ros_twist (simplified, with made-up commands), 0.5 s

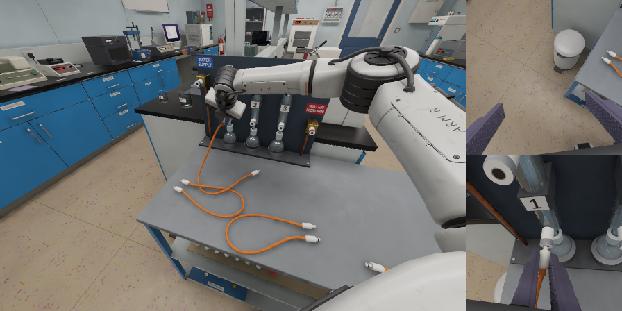R 727 -221 188, 63 -16 -76, -60 -73 -34, 15. L 416 301 363, 42 0 -91, 0 -100 0, 128. Base. Head -22 39. Camera 148 -31 502, 72 -29 -63, -37 -93 0

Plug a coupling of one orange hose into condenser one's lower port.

right_twist: {linear: {x: 0.023, y: -0.017, z: 0.000}, angular: {x: -0.02, y: -0.01, z: -0.01}}
right_gripper: {position: 0.000}
left_twist: {linear: {x: 0.000, y: 0.000, z: 0.000}, angular: {x: 0.00, y: 0.00, z: 0.00}}
left_gripper: {position: 0.128}
cmd_vel: {linear: {x: 0.000, y: 0.000}, angular: {z: 0.000}}
head: {pan: 0.00, tilt: 0.00}
